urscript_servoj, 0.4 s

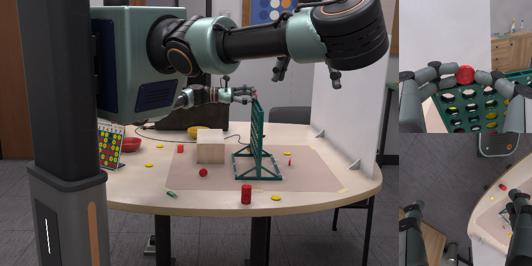R joints 32 96 133 -64 109 136, 305 -365 431, 0 0 -100, 0 100 0, 126, tips 0 -75 146, 12 74 147, -12 74 147. L joints 35 3 62 89 -54 -5, 741 83 272, 62 -78 1, -76 -61 -22, 23, tips 0 21 130, 12 -17 130, -12 -20 131. Torso joints 698. Base. Camera -533 -831 570, 69 66 -28, 69 -72 0
servoj([0.5564, 1.6705, 2.3207, -1.1085, 1.9059, 2.3710]) # right
rq_move(0) # right
set_thumb([0.000, -0.075, 0.146]) # right
set_index([0.012, 0.074, 0.147]) # right
set_middle([-0.012, 0.074, 0.147]) # right
servoj([0.6052, 0.0600, 1.0859, 1.5516, -0.9338, -0.0804]) # left
rq_move(209) # left
set_thumb([0.000, 0.021, 0.130]) # left
set_index([0.012, -0.017, 0.130]) # left
set_middle([-0.012, -0.020, 0.131]) # left
set_torso([0.698])
set_base([0.000, 0.000, 0.0000])

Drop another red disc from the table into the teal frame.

servoj([0.6061, 0.0593, 1.0781, 1.5551, -0.9334, -0.0883]) # left
rq_move(238) # left
set_thumb([0.000, 0.015, 0.127]) # left
set_index([0.012, -0.014, 0.129]) # left
set_middle([-0.012, -0.014, 0.129]) # left
